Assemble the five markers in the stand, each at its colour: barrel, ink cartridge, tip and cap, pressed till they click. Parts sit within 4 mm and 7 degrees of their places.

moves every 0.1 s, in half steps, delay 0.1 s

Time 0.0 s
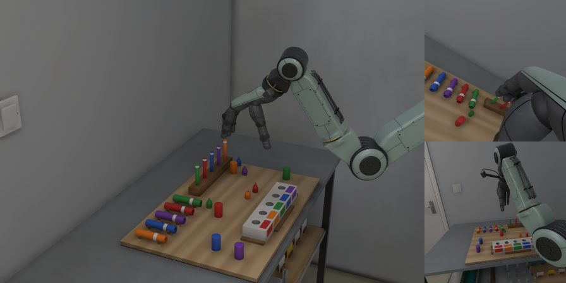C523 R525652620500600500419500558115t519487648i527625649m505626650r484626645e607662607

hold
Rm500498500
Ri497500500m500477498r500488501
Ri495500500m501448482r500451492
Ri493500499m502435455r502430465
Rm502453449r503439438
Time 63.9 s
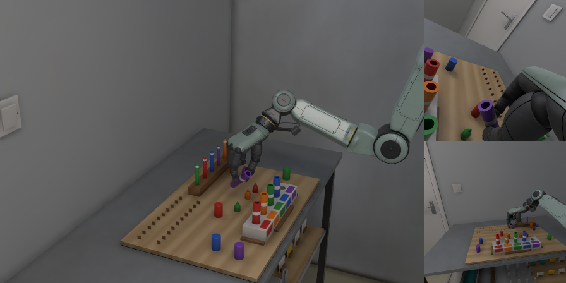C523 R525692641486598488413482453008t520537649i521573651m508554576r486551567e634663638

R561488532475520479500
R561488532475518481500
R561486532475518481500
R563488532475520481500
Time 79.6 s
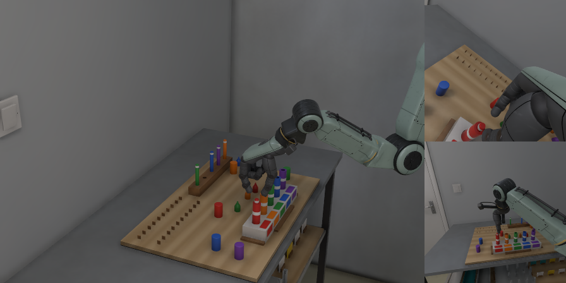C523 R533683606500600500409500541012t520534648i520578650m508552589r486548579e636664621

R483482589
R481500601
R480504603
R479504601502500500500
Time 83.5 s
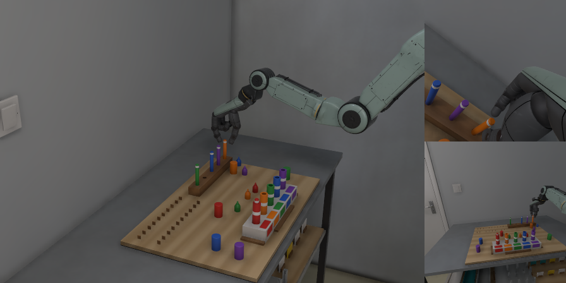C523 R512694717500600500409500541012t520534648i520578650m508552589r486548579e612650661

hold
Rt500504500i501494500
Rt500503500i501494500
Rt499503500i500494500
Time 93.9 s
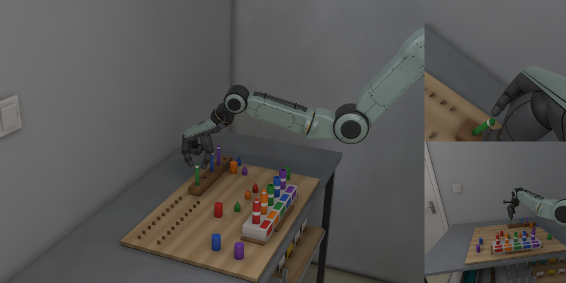C523 R489694666500600500409500541013t519534649i520579650m508553589r486548579e602649640

hold
Rt500501500
Rt500505500i500497500
hold
Rt500505500i500497500
Rt500504500i500496500
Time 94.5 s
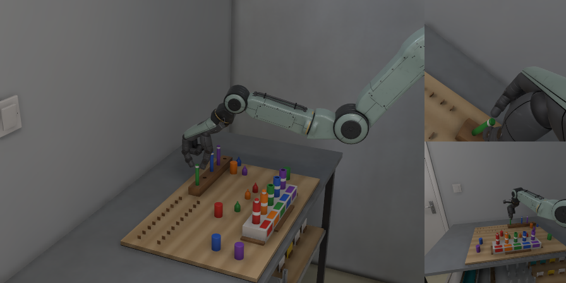C523 R489694666500600500409499541007t519538649i521577650m508553589r486548579e603649640

Rt500504500
Rt500504500i500496500
Rt500504500i500496500
Rt500504500i500496500
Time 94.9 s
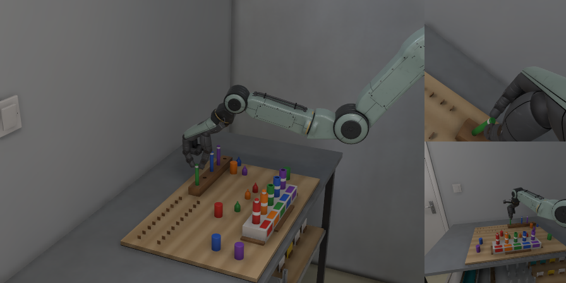C523 R489694666500600500409499541001t519543649i521573650m508553589r486548579e603649640

Rt500502499i500499499
Rt501506498i501494498m500500498r500500498
Rt501511496i502490496m500499496r500500496
R500496500t501512496i502488496
R500482500m500500496r500500496
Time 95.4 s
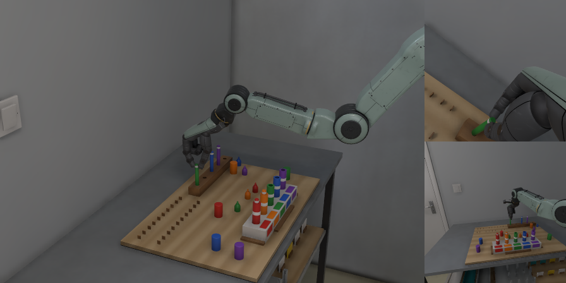C523 R489694666500600500409499541000t520544648i521571650m508553588r486548577e603649640

R500462500m500500496r500500497
R504440498m500500496r500500497
R512426494m500500496r500501497
R533434479
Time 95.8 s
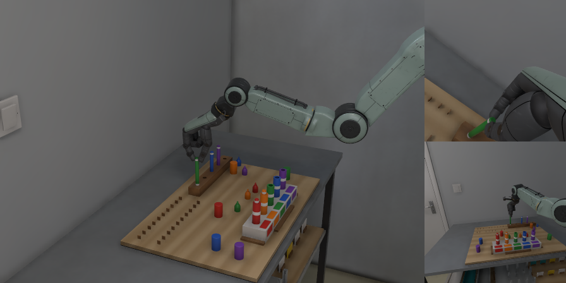C523 R490686665499600500409499541000t519545648i521571649m508552583r486548573e602649641

R557450464m500500496r500501497
R574464453
R580472449m500500497r500501497
R584478449
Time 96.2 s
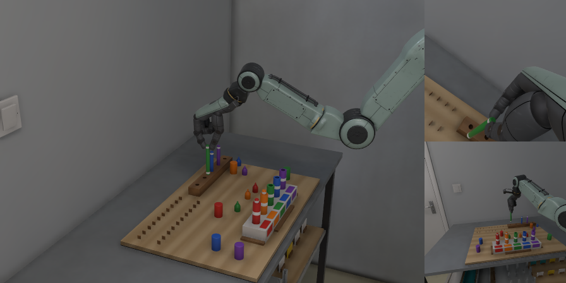C523 R501674658499600501409498541000t519545648i521571649m508552578r486550570e608653637

R582480449m500501498r500502498
R582480449
R582480447
R584478447
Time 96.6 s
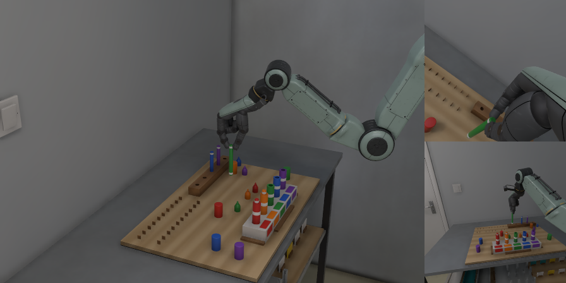C523 R519669647498600501409498541000t519545648i521571649m508553576r486552567e620659632

R582478447
R578480451
R573484455
R557496466
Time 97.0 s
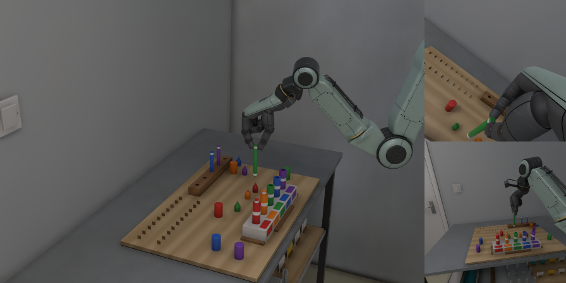C523 R536664635498600501409498541000t519545648i521571649m508553576r486552567e631663628

R537510477
R518516487
R504516496
hold
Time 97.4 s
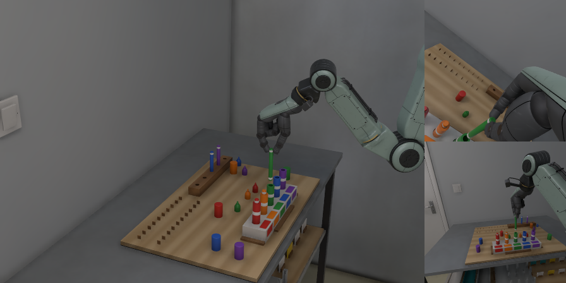C523 R545664630499600501409499541000t519545648i521571649m508553576r486552567e639665627

R500502500
hold
hold
R502508500
R502518502
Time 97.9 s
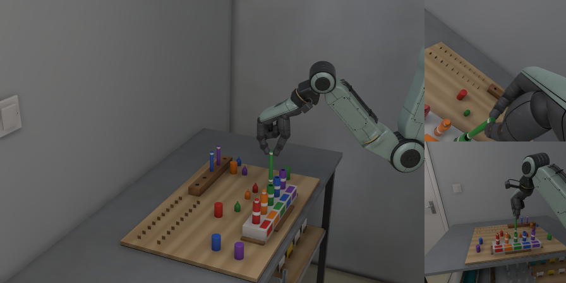C523 R545666629500600500409499541000t519545648i521571649m508553576r486552567e639665627

R502518502
R500514500
R500508500
hold
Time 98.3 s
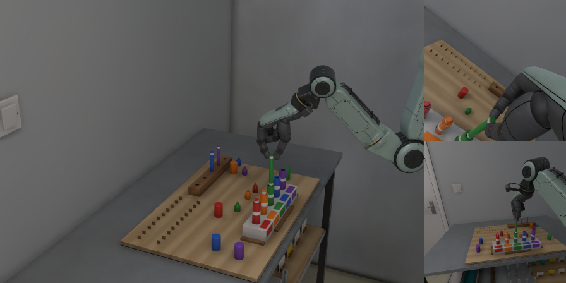C523 R545669630500600500409500541000t519545648i521571649m508553576r486552567e642666627

R500500500
hold
R500502500t502511497m500501500
R500518500
R502538500
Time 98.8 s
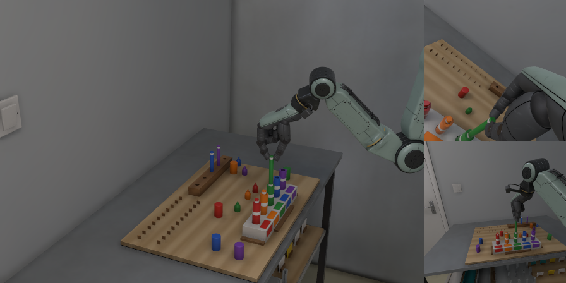C523 R545670630499600500409499541000t520545648i521571649m509554576r486552567e642666627

R504554500
R504562498
R502562498
R502554500
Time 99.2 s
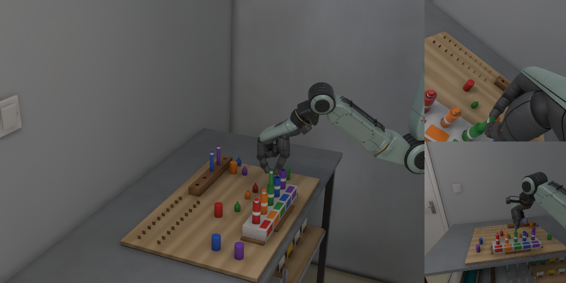C523 R546682629500600500409500541000t520545648i521571649m509554576r486552567e649667628

R502540500
R500524500
R500512500
hold
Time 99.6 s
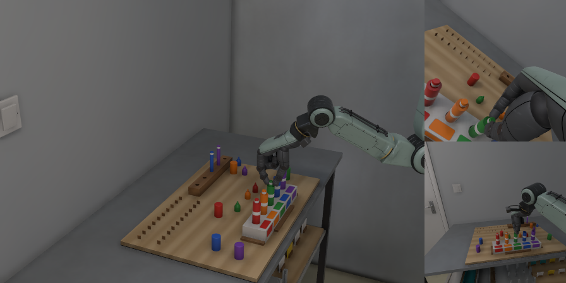C523 R546690629500600500409500541000t520545648i521571649m509554576r486552567e654667628

hold
Rt502508497i501492498
Rt500503499i500497499
Rt500499500i500501500
hold
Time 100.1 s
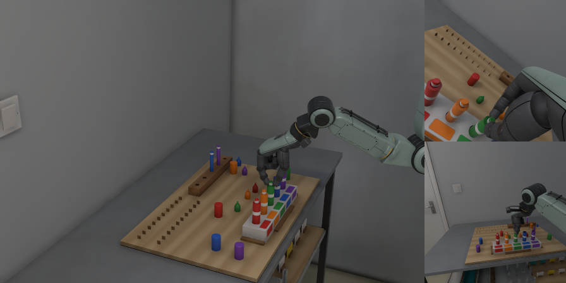C523 R546690629499600500409499541000t520545648i521571650m509554576r486552567e654667628

Rt500499500i500501500
Rt500499500i500501500
Rt500497500i499503500
Rt500492500i499507500m500498503r500499503
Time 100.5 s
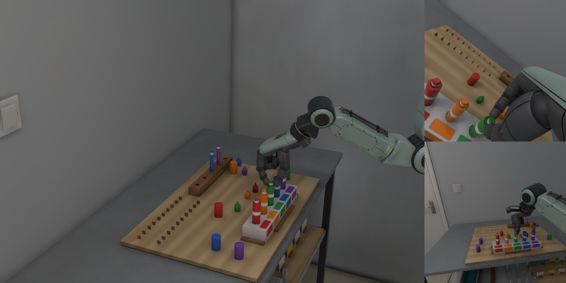C523 R546690629500600500409499541002t519543649i521573650m509554576r486552567e654667628

Rt500492500i499507500m500499504r500497507
Ri499504500m500499509r500497508
R500496500i500500501m499501506r500498508
R500480500i500498500m499500504r500499506
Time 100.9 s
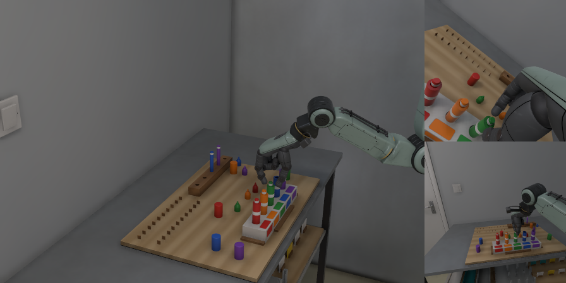C523 R546690629500600500409500541012t519535649i520580650m509553580r486549573e654667628

R498462502i500498500m500500503r500500504
R487452518m500500503
R473450539
R456470562m500500503
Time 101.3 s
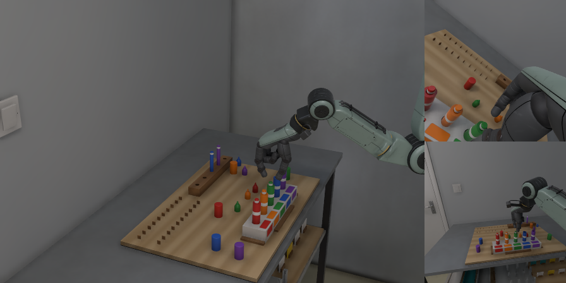C523 R545683631499600500409499541012t519534649i520579650m508553586r486548579e650667628

R445494576
R441506582m500500502
R441506582500500500500
R443506580m500500501
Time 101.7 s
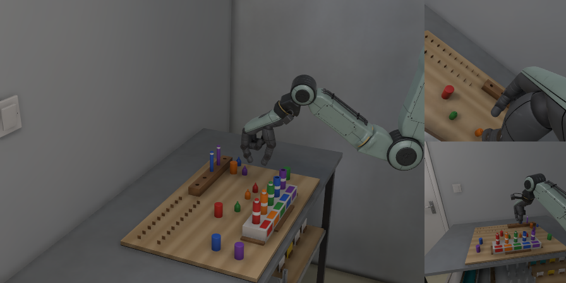C523 R534680647500600500409500541012t519534649i520578650m508553589r486548579e638665631

R443506580
R441506582
R441506582
R441506580
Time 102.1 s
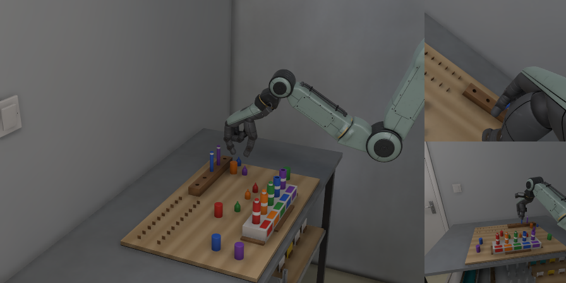C523 R521681665501600499409501541012t519534649i520578650m508552589r486548579e625661638

R443506580
R445506576
R448506570
R460504555
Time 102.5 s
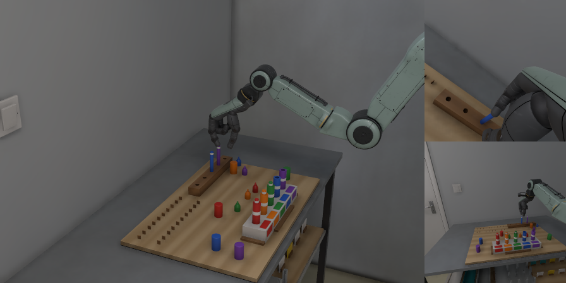C523 R509683683501600499409501541012t519534649i520578650m508552589r486548579e613654647

R471504539
R483502523
R490500512
R494500506
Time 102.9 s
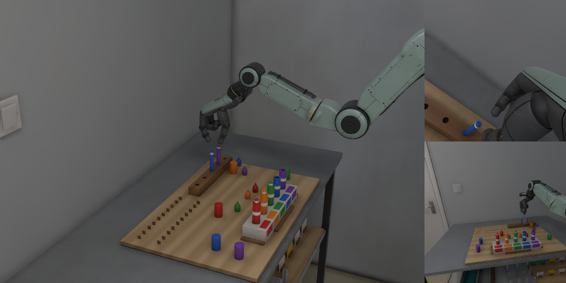C523 R502683693500600499409501541012t519534649i520578650m508553589r486548579e607650652

hold
hold
hold
R500514492
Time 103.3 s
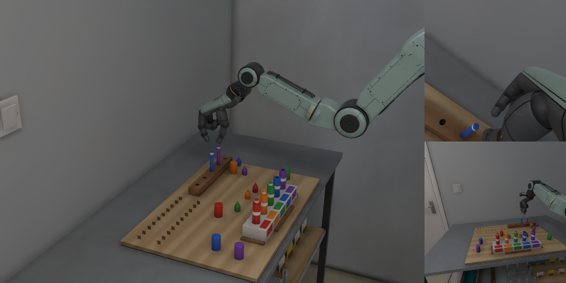C523 R502683694500600500409500541012t519534649i520578650m508553589r486548579e607649652

R498530486
R496538488
R496536492
R498532496
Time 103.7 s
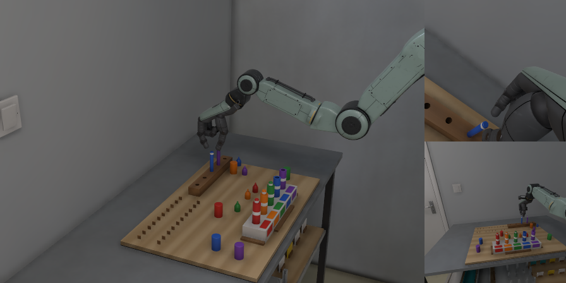C523 R501690691500600500409500541012t519534649i520578650m508553589r486548579e608650651

R500522500
R502510500
hold
R500500500
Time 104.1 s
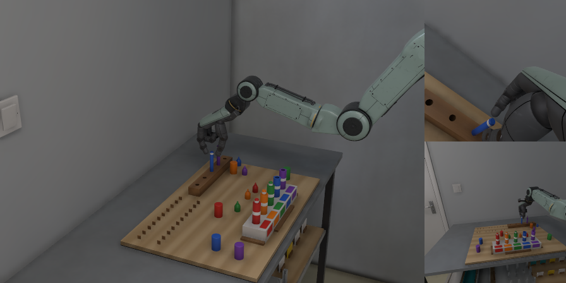C523 R501694691500600500409500541012t519534649i520578650m508553589r486548579e608651650

hold
Rt500501500i500499500
Rt500505500i500495500
hold
Rt500504500i501495500
Rt500504500i501495500
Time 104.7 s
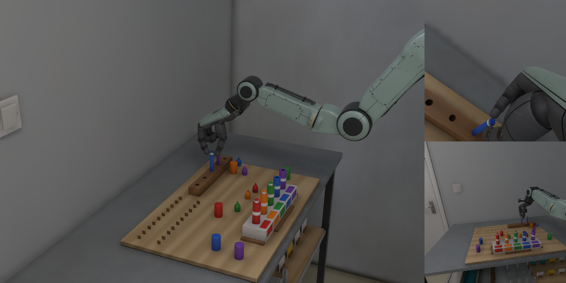C523 R501694691500600500409500541006t519538649i521574650m508553589r486548579e608651650

Rt500504500i501495500
Rt500504500i500495500
Rt500502500i500499500
Rt500504499i500496499m500500499
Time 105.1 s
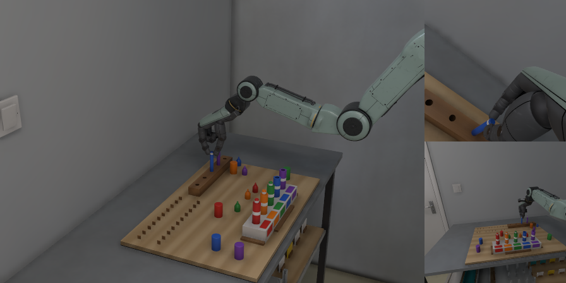C523 R501694691500600500409500541001t519541649i521570651m508553589r486548579e608651650

Rt501509497i502491497m500500496r500500497
R500498500t501512496i502487496r500500496
R500482500m500500496
R502462498t501512496i502487495m500500496r500500497
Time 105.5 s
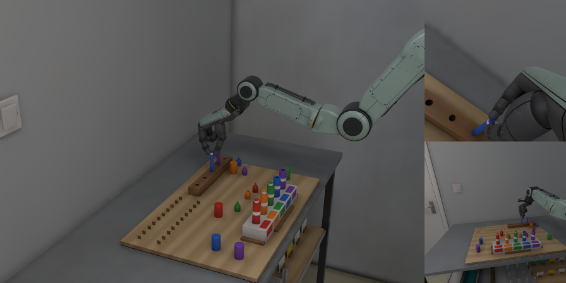C523 R501693691500600500409500541000t520543648i522569650m508553586r486549576e608651650

R508442494m500500496r500500497
R517432483m500500496r500500497
R539444463i502488496m500500496r500501497
R560462444m500500496r500501497
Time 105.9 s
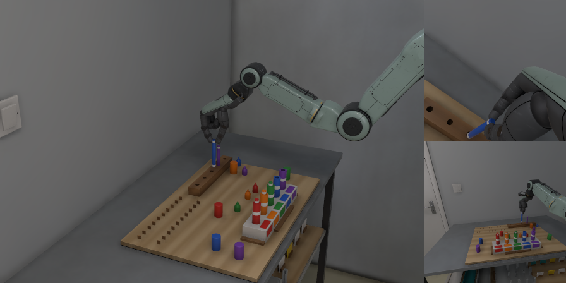C523 R504680688499600500409499541000t519543648i522568650m508553581r486549573e608651650

R572472436
R572474434m500501497r500501497
R572474434
R572474434
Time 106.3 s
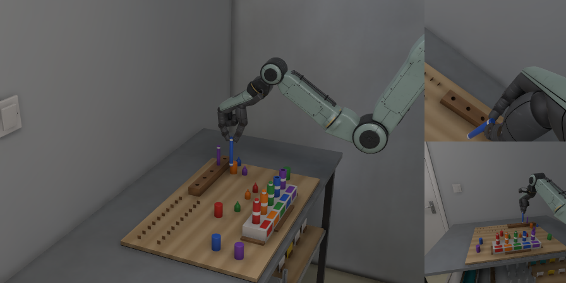C523 R519674674499600501409499541000t519543648i522569650m508554577r486550569e619658643

R572476434r500502498
R572476436
R572474434
R570474434
